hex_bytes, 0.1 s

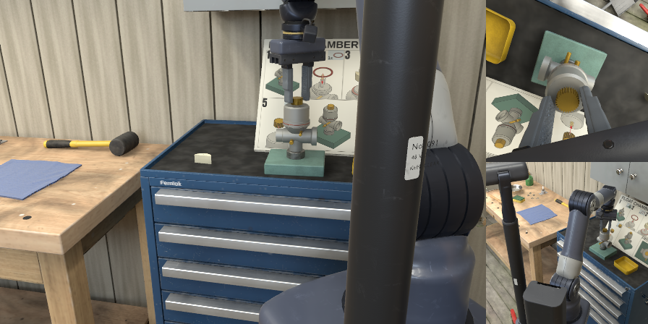R 113 200 969, 0 100 1, -90 1 -44, 33. Base. Camera 366, -1 34 94, 100 2 0

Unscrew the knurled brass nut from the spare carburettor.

8027FD80B80080880DB35800800800
